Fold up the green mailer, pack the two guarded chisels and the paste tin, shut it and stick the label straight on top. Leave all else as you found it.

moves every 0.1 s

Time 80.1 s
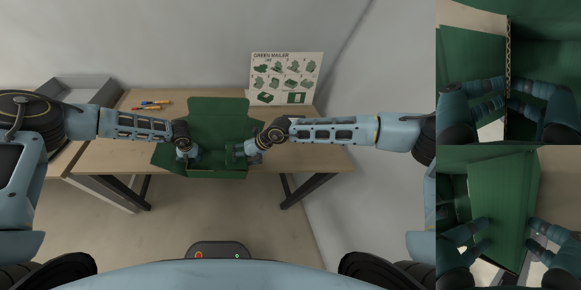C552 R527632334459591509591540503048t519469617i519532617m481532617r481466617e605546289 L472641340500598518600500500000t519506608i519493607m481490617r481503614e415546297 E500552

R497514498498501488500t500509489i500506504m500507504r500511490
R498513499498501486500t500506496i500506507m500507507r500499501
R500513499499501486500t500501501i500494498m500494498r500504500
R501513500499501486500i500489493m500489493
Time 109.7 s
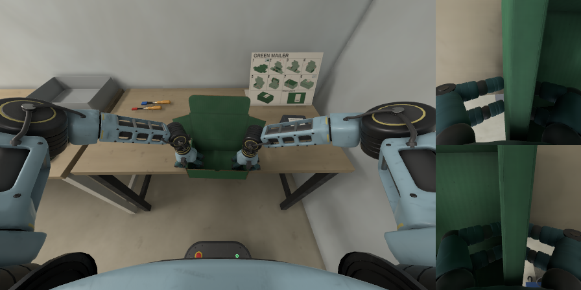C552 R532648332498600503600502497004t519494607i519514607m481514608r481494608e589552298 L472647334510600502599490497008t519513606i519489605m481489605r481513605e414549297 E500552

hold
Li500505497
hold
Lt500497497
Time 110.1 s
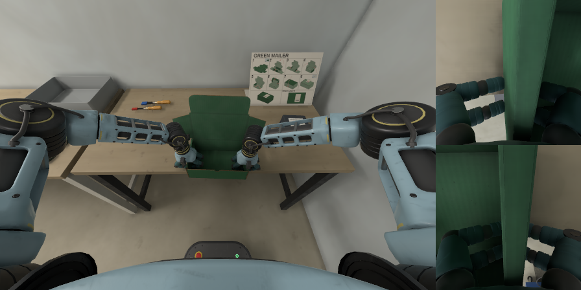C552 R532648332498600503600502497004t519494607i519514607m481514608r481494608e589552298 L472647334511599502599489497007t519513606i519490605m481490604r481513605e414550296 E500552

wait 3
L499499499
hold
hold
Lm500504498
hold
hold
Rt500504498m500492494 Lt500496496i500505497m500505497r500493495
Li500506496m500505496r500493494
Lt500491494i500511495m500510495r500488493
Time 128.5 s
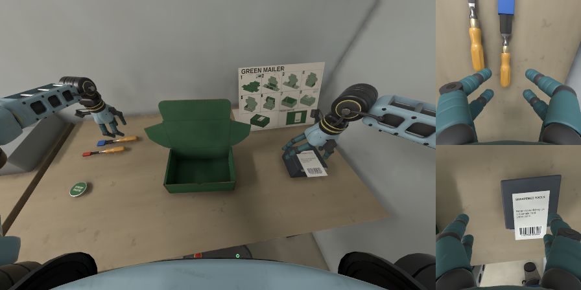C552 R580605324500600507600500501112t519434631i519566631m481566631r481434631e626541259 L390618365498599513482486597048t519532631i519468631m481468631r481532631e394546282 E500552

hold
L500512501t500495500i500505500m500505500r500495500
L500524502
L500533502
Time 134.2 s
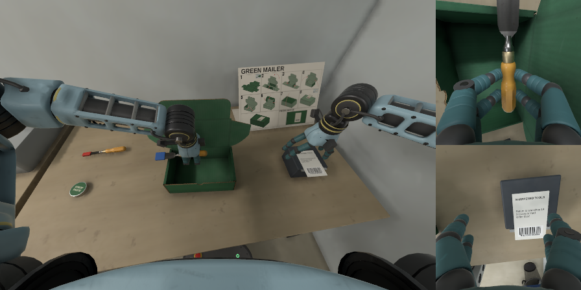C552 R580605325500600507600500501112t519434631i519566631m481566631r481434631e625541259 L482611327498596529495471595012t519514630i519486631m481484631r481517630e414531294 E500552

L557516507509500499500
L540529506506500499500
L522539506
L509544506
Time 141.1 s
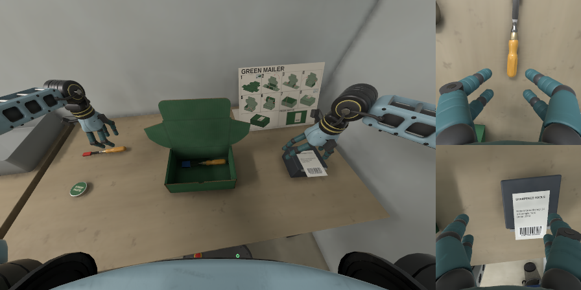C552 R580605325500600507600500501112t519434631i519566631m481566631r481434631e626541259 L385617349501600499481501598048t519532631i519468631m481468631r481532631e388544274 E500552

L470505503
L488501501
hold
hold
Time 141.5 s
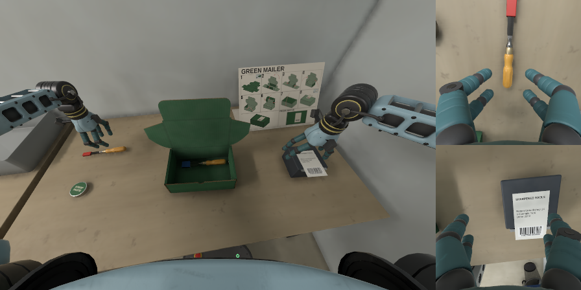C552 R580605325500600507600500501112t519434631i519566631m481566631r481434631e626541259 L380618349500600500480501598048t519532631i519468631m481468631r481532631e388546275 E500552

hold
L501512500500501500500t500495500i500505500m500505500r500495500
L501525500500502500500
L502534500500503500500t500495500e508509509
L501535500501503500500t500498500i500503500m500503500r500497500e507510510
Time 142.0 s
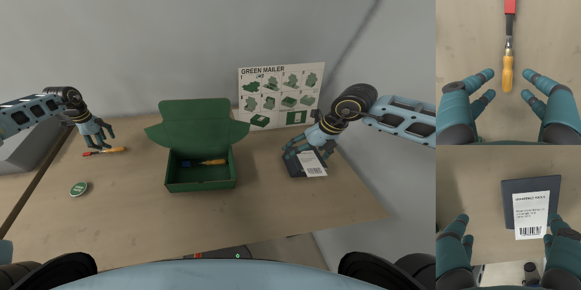C552 R580605325500600507600500501112t519434631i519566631m481566631r481434631e626541259 L380624350500600499482501598039t519528631i519472631m481472631r481528631e389548277 E500552

L502530500t500490498i500515497m500514497r500486497e506510509
L501525499t500496499i500506499m500506499r500494499e505511506
L501521499t500501501i500499501m500499501r500501501
L500519498t500505501i500494501
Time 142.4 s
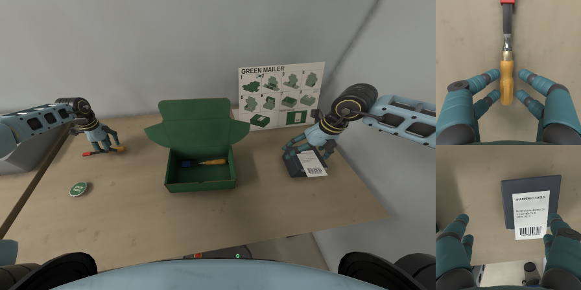C552 R580605325500600507600500501112t519434631i519566631m481566631r481434631e626541259 L381633350501600500484500599027t519523630i519479630m481479630r481521630e391551279 E500552

L500513499t500503501
hold
Lm500499500r500501500
hold
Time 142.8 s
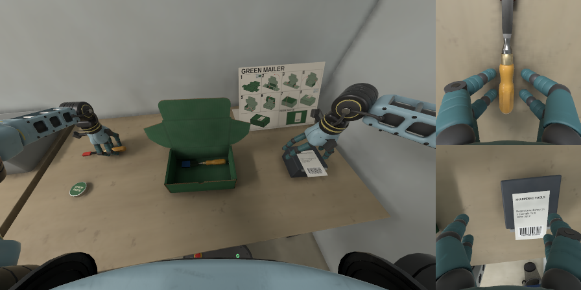C552 R580605325500600507600500501112t519434631i519566631m481566631r481434631e626541259 L380637350501600500484500599035t519526631i519474631m481474631r481526631e392552279 E500552

hold
hold
hold
L501499499
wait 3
Lt500495500i500504500m500505500r500495500
hold
Lt500495500i500504500m500505500r500495500
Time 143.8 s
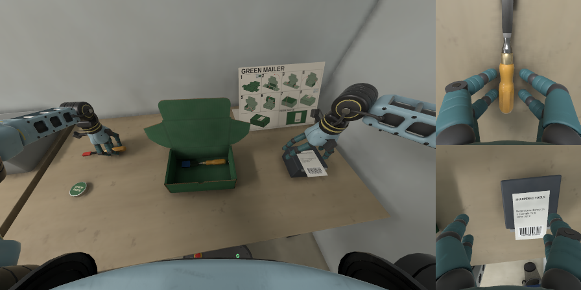C552 R580605325500600507600500501112t519434631i519566631m481566631r481434631e626541259 L381637350500600500484500599029t519522631i519477631m481477631r481523631e392552279 E500552

Lt500495500i500504500m500505500r500495500
Lt500495500i500504500m500505500r500495500
Lt500495500i500504500m500505500r500495500
Lt500495500i500504500m500506500r500495500
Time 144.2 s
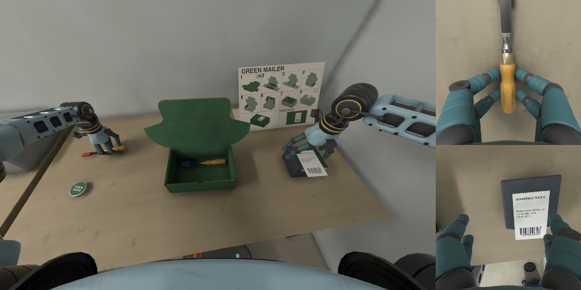C552 R580605325500600507600500501112t519434631i519566631m481566631r481434631e626541259 L381637350500600500484500599019t519517631i519481631m481481632r481519631e392552279 E500552

Lt500495500i500504501m500501500r500500499
Lt500499499i500504500m500500499r500500499
Lt500495498i500507498m500510497r500490497
Lt500487494i500520491m500524490r500476491
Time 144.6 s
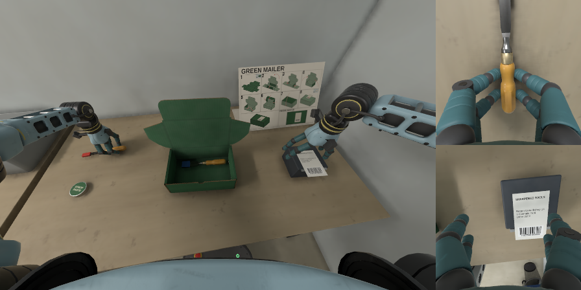C552 R580605325500600507600500501112t519434631i519566631m481566631r481434631e626541259 L381636350500600500484500599015t519515631i519483631m481482631r481518631e392552279 E500552

Lt500479490i500530483m500534482r500466483
Lt500478488i500532481m500535479r500465480
Lm500535479
Lt500479489
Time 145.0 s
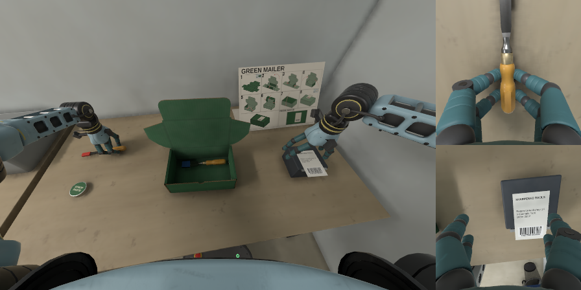C552 R580605325500600507600500501112t519434631i519566631m481566631r481434631e626541259 L381637350501600500484500599012t519513630i519484631m481483631r481516631e392552279 E500552

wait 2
L501490498
L501478498
L504460498500501501500
L509447497
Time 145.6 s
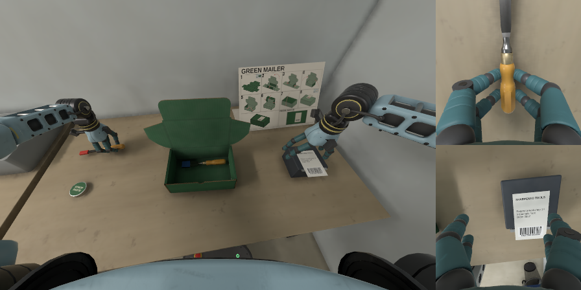C552 R580605324500600507600500501112t519434631i519566631m481566631r481434631e626541259 L381631350500600500484500599012t519513630i519484631m481483631r481516631e390550278 E500552

L527449495500502500500
L544459491500502500500
L560471489499503500500
L567478486499503500500
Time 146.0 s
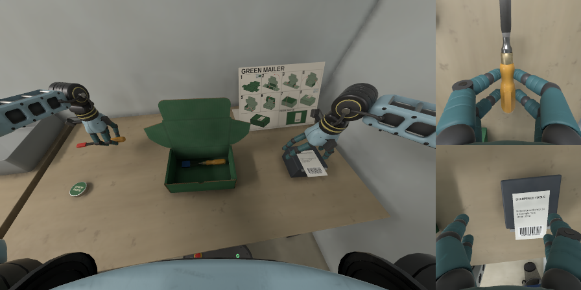C552 R580605325500600507600500501112t519434631i519566631m481566631r481434631e626541259 L392617348500600501486499599012t519513630i519484631m481483631r481516631e387543273 E500552

L569483482499504500500e500488497
L567486475e499489496
L559489462500503499500e494492489
L551492451500503499500e488496479
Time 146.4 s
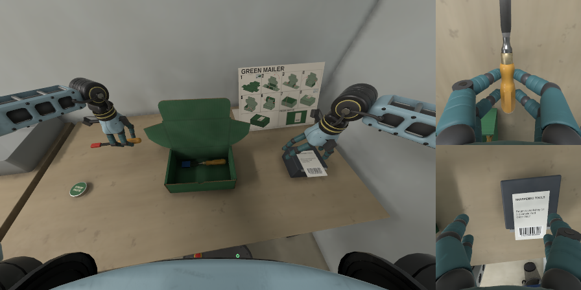C552 R580605325500600507600500501112t519434631i519566631m481566631r481434631e626541259 L413613341499600500489499599012t519513630i519484631m481483631r481516631e386540271 E500552

L544496442e486500475
L542498440500502499500
L549499449502501499500
L558499462504501500500
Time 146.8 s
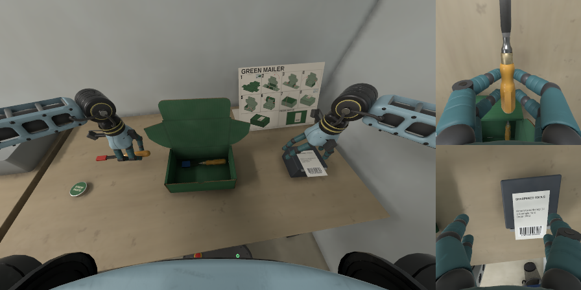C552 R580605325500600507600500501112t519434631i519566631m481566631r481434631e626541260 L427612324499600502492498600012t519513630i519484631m481483631r481516631e382540264 E500552

L567499478505501500500
L572499489506500500500
L574499496507500499500e536481546
L574500499507500499500t500480490i500532481e542482548
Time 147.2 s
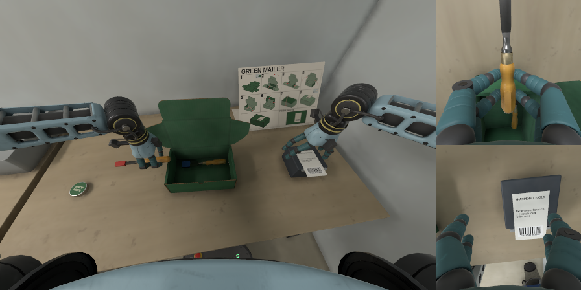C552 R580605325500600507600500501112t519434631i519566631m481566631r481434631e626541260 L449611320498600509492491599012t519513630i519484631m481483631r481516631e388537273 E500552

L574499499508500499500
L574499500508500499500
L575499500508500499500
L575500500508501500500
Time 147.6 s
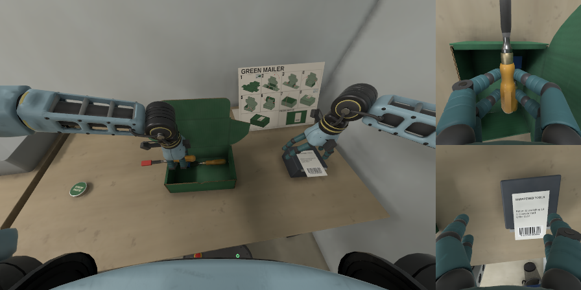C552 R580605325500600507600500501112t519434631i519566631m481566631r481434631e625541260 L472611321498598517492482598012t519513630i519484631m481483631r481516631e404532288 E500552

L575502500508501500500e568495535
L572506500507500499500e568499529
L557518501506500499500
L539530503
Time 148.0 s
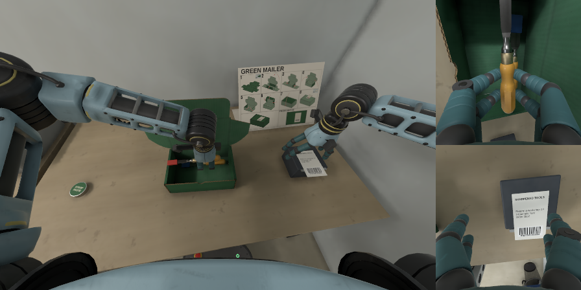C552 R580606325500600507600500501112t519434631i519566631m481566631r481434631e625541259 L494613322497597525492475596012t519513630i519484631m481483631r481516631e424531298 E500552

L520540504
L508544505
L502541504
L500535502501500499500
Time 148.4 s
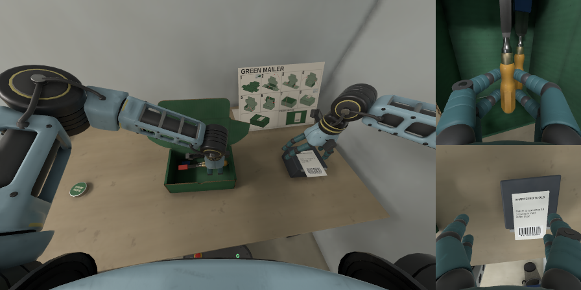C552 R580605325500600507600500501112t519434631i519566631m481566631r481434631e625541259 L499624323497596526492473596012t519513630i519484631m481483631r481516631e432539302 E500552

L500528501
L500523500
L499515500
hold
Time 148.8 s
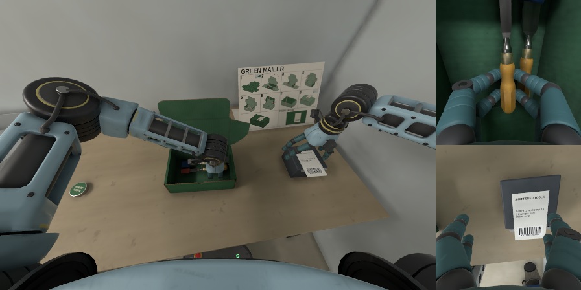C552 R580605325500600507600500501112t519434631i519566631m481566631r481434631e625541259 L499634324498596527492473596012t519513630i519484631m481483631r481516631e434544303 E500552

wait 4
Lt500481491i500533480r500467481
hold
L498500499
hold
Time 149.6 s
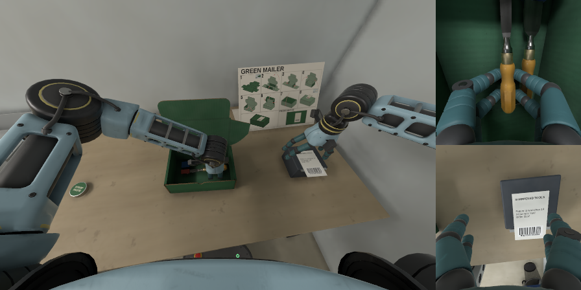C552 R580606325500600507600500501112t519434631i519566631m481566631r481434631e625541259 L499635324498596527492473596012t519513630i519485630m481484631r481516631e434544303 E500552

hold
L499499499
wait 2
Lt500490496i500518492m500519492r500482492
Lt500499500i500499500m500499500r500499500
Lt500502500i500498500m500498500r500502500
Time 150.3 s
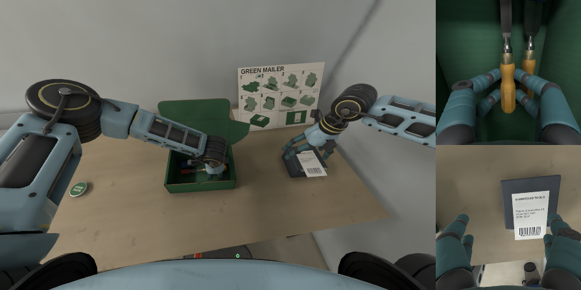C552 R580605325500600507600500501112t519434631i519566631m481566631r481434631e625541259 L499635324498596527492473596014t519514631i519484631m481483631r481517631e433544303 E500552

Lt500504500i500496500m500496500r500504500
Lt500507500i500495500m500496500r500506500
Lt500507500i500495500m500496499r500506500
Li500498500m500498499r500504500
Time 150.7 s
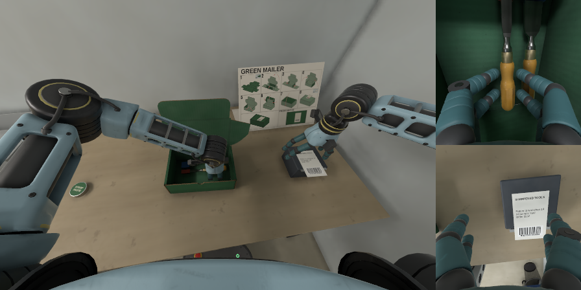C552 R580605325500600507600500501112t519434631i519566631m481566631r481434631e625541259 L499635324498596527492473596025t519520631i519478631m481478631r481522631e433544303 E500552

Lr500502500
L499499499
hold
L499498499
Lr500499500
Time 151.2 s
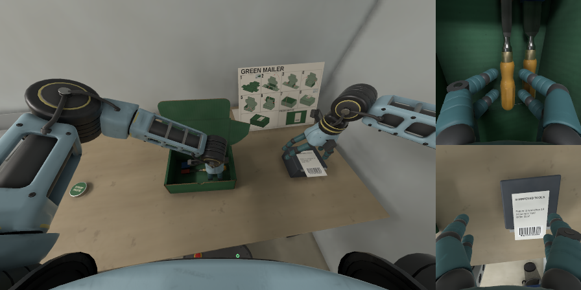C552 R580606325500600507600500501112t519434631i519566631m481566631r481434631e625541259 L499635324498596527492473596028t519522631i519478631m481477631r481523631e433544303 E500552

L499493498
L499483497
L500469495e494480496
L500457494e493473494
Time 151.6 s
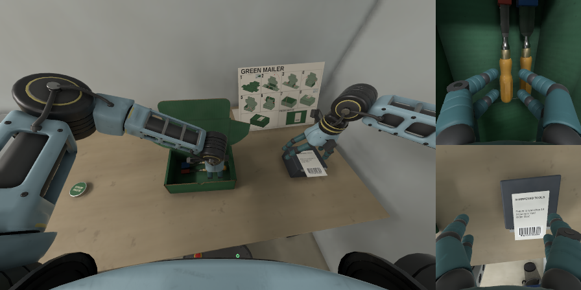C552 R580605325500600507600500501112t519434631i519566631m481566631r481434631e625541259 L499628323498596527492473596028t519522631i519478631m481477631r481522631e432541302 E500552

L500449492
L500443491
L499451492
L499467494
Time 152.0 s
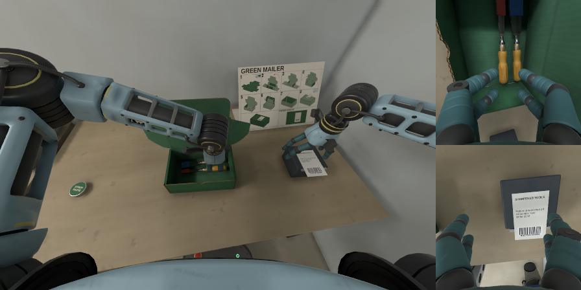C552 R580605325500600507600500501112t519434631i519566631m481566631r481434631e625541259 L499612321498596528492472596028t519522631i519478631m481477631r481522631e429531299 E500552

hold
hold
hold
hold
